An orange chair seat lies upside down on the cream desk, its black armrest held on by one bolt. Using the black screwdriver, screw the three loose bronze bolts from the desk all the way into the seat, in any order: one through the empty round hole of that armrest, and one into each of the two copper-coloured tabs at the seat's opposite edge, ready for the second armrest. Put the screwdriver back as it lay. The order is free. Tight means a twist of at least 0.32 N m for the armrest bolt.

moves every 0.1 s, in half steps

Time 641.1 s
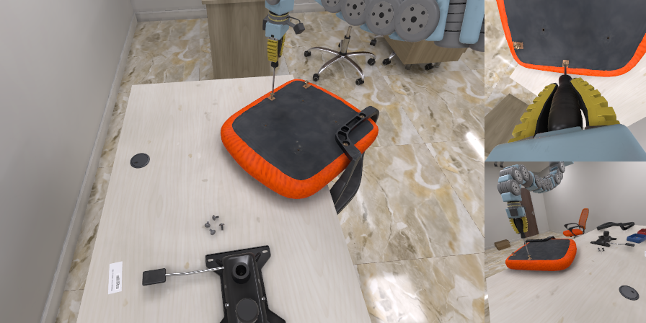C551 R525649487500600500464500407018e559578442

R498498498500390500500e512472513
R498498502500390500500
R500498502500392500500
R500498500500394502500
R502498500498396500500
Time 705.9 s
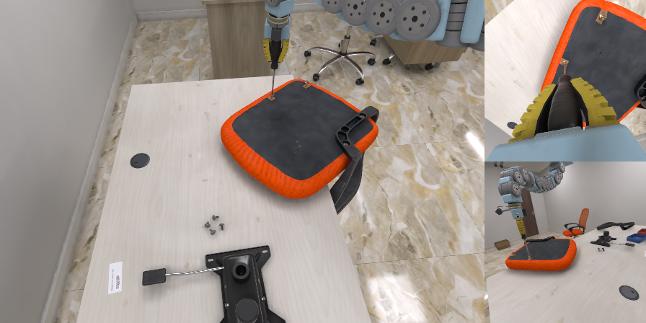C551 R525651487500600500599500484018e559578442

hold
hold
R498500502
hold
R498500502
R500502500
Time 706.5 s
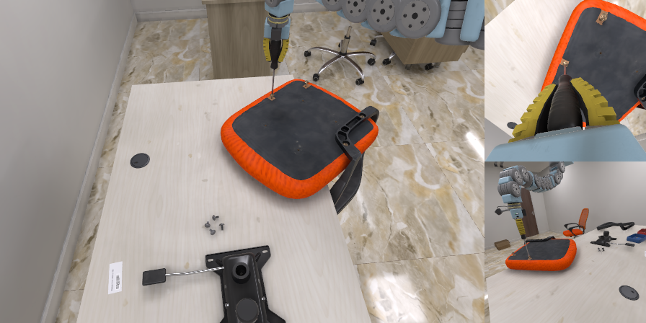C551 R525651488500600499599500484018e559577443

hold
hold
hold
R498502502
R500506502500506500500
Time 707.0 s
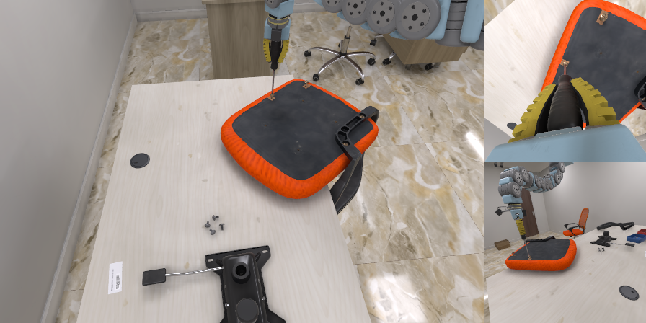C551 R525651488500600500599500484018e559577443

R500504500500546500500
R502504496502588500500
R500504496502604500500
R500504500500608500500
R502504500498610500500
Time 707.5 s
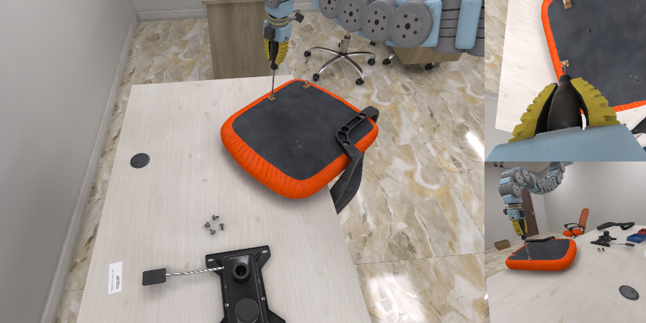C551 R525651488500600500561500420018e558580441

R502504496500610500500
R502504496500610500500
R500504498500608500500
R500504498500608500500
R500504498500608500500
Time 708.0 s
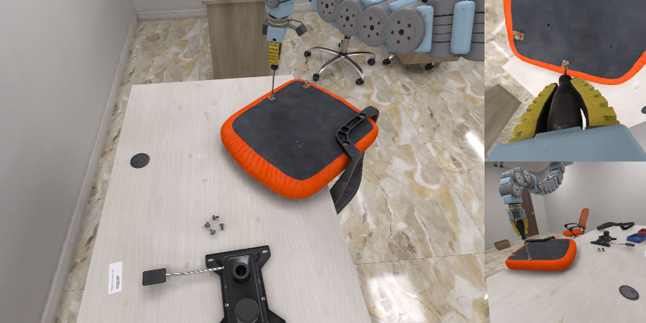C551 R525651487500600500461500408018e557582440

R502504498500608500500
R502504498498610500500
R502504498500610500500
R500504498500608500500
R500504498500608500500
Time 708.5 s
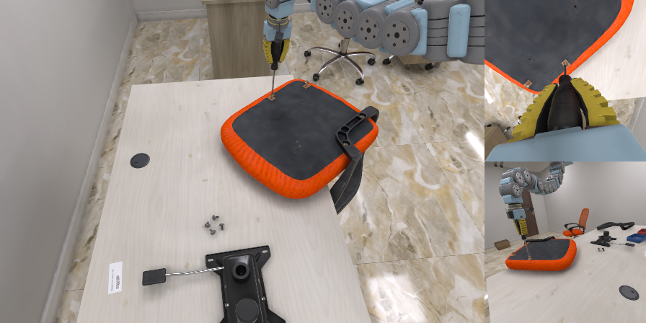C551 R525652487500600501401500487018e556582439

R502504498500608500500
R502504498500608500500
R502504498500610502500
R502504498500602500500
R500504498500574500500
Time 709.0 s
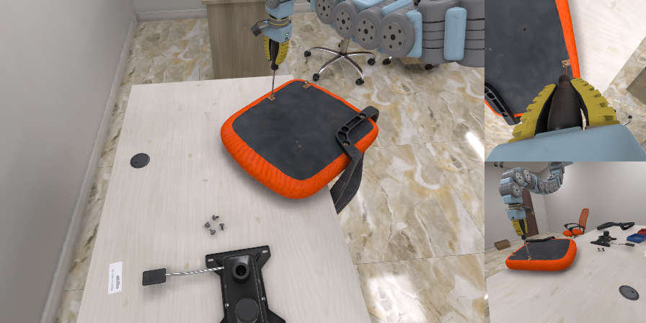C551 R526652487500600500438499578018e556582439

R500504498500548500500
R502504498500538500500
R502504498500536500500
R502504498500536500500
R502504498500538500500
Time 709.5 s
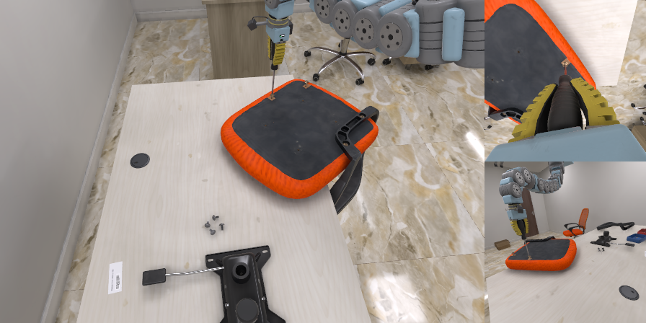C551 R526652487500600501474499596018e555581438

R500504500500560500500
R500504498500588500500e485484494
R502504498500572500500
R500502498500530500500
R502504500500506500500
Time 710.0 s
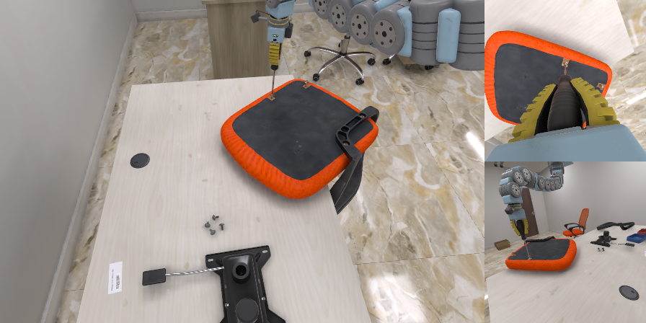C551 R526652488499600500527500596018e553578438

R500504498
hold
R500500498500490500500
R500496498500476500500
R500492500500478500500
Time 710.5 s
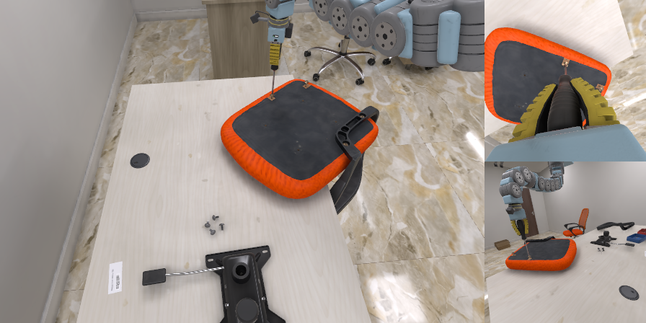C551 R526652487500600500523500597018e554579437

R500490502500490500500
R500494502500464500500
R500498502500420498500
R500500500498396498500
R498500500498390500500
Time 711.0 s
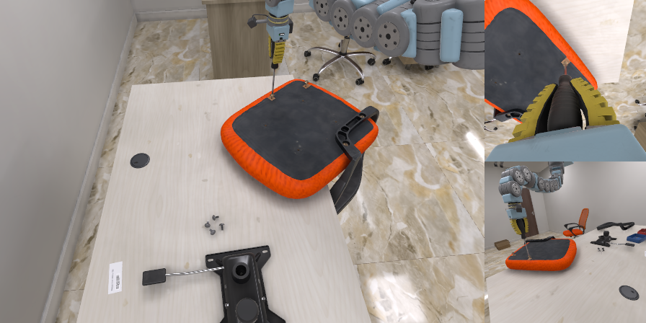C551 R525650487500600500465500594018e554580438

R500500500500392500500
R500500500500394500500
R500500500500394500500
R500498502500394500500
R500500500500394500500
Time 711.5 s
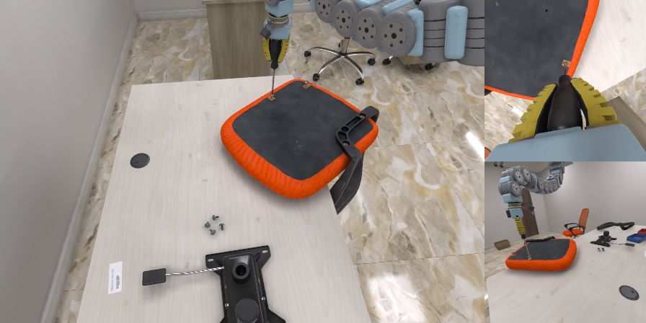C551 R526650487500600500402500518018e556581439

R500500502500396500500
R500500502500396500500
R498498500500394500500
R498498500500394500500
R500500500500394500500
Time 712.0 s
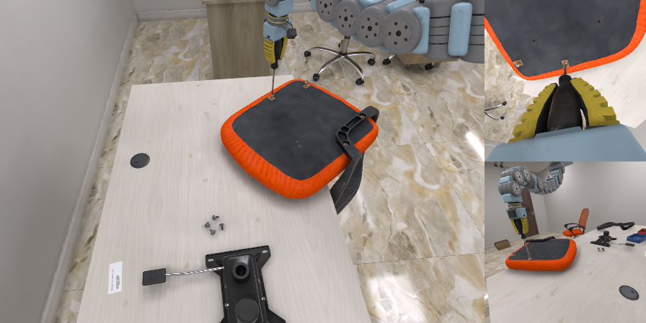C551 R525650487500600500433500426018e557581440

R500500500500394500500
R500500500500396500500
R498498502500396500500
R500500502500394500500
R502500500500394500500
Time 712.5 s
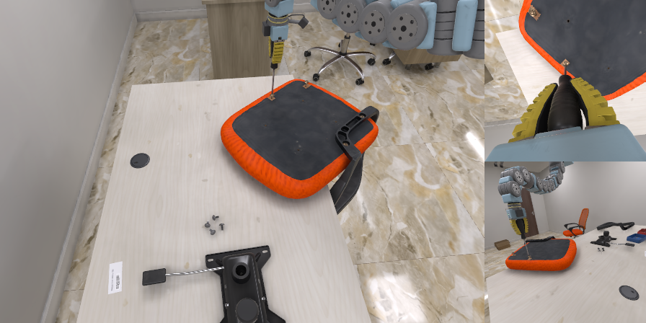C551 R525650488500600500528500404018e557580441

R500500498500392500500
R500500500500390500500
R500500500500390500500
R500500500500398500500
R500498502500436500500
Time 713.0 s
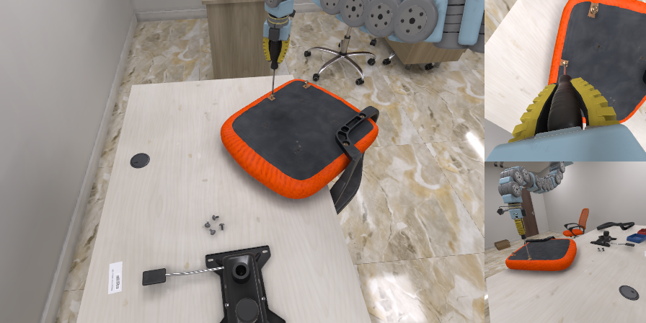C551 R525651487500600500597500475018e559578442

hold
R500500500
hold
hold
hold
R498500500
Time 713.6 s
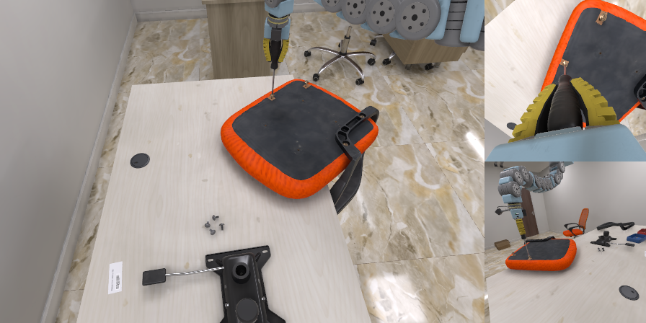C551 R525651487500600500599500484018e559578442

R498502500500498500500
R500502500
hold
hold
hold
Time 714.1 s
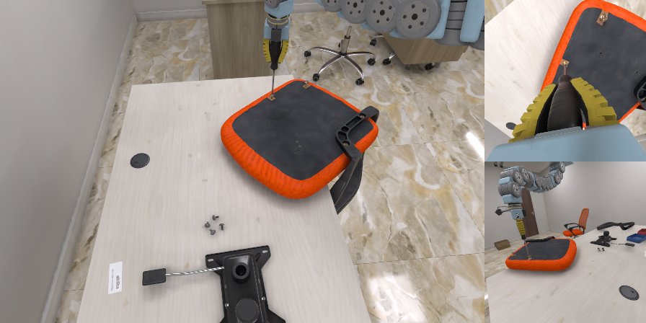C551 R525651487500600500599500485018e559578442

R500504500
R500506500500508500500
R500504500500546500500
R502504498500588500500
R502504498502606500500
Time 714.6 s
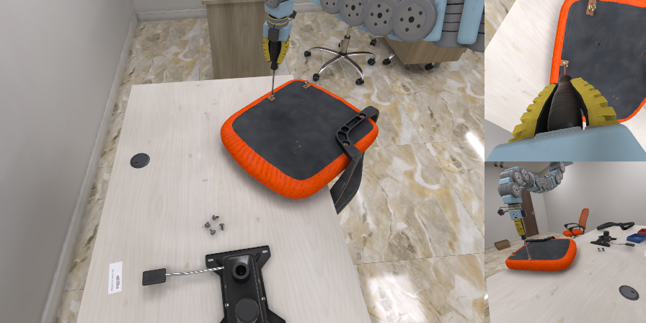C551 R525652487500600499588500452018e558579442

R500504498502610500500
R502504500500610500500
R502504498500610500500
R502504498500610500500
R502504498500610500500
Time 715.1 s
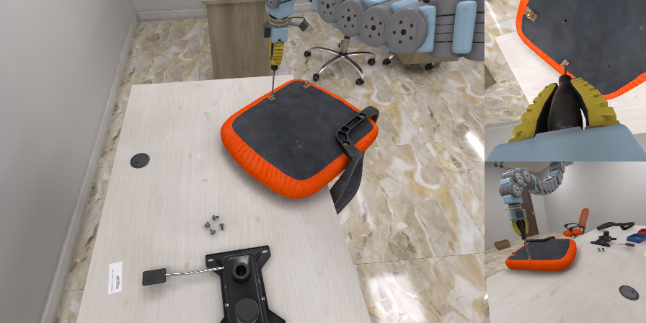C551 R525652487499600500513501401018e558582440

R502504498498610500500
R502504500498610498500
R500504500498610498500
R502504496500608500500
R502504496500608500500
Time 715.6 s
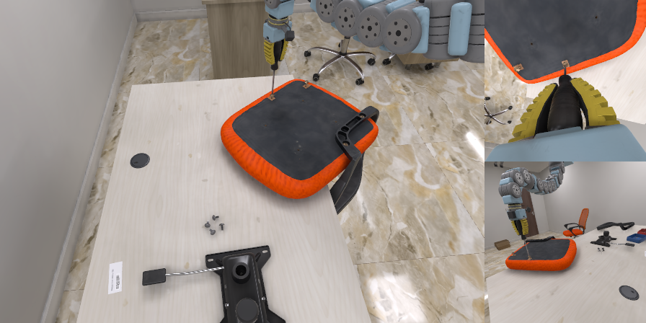C551 R526652487500600500414500448018e557583439

R500504498498608500500
R500504500498598500500
R502504498500568500500
R502504498500544500500
R502504498500538500500
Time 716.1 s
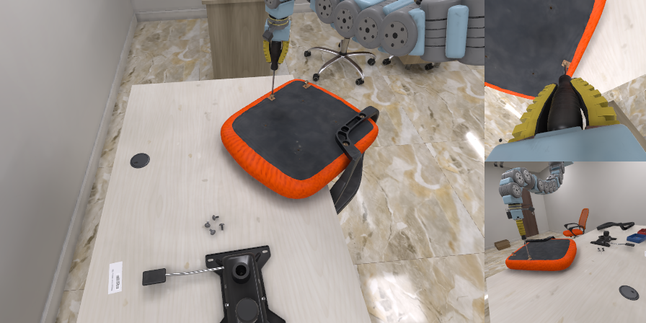C551 R525652487500600500403500522018e556582439

R502504498500536500500
R500504498500536500500
R500504498500540500500
R500504498500566500500
R500504498500594500500
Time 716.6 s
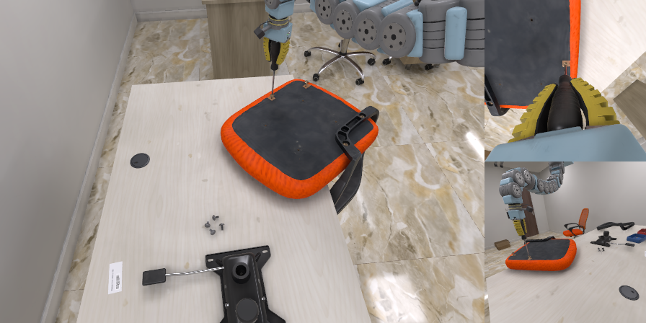C551 R525652487500600500417500556018e556582439

R502504498500606500500
R502504498500608500500e487488495
R502504500500610500500
R500504498500610500500
R502504498500574500500
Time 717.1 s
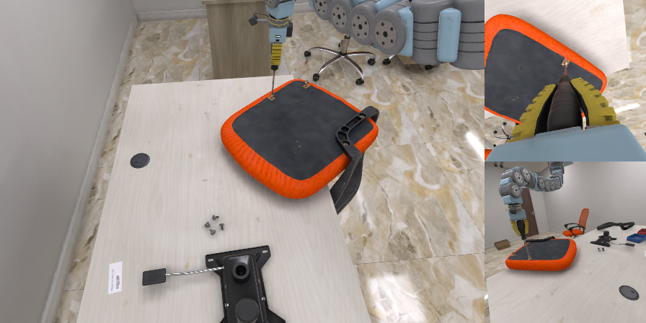C551 R526652487499600500505500600018e553578438

R502502498500528498500
hold
R500504498
hold
R502500498500490500500
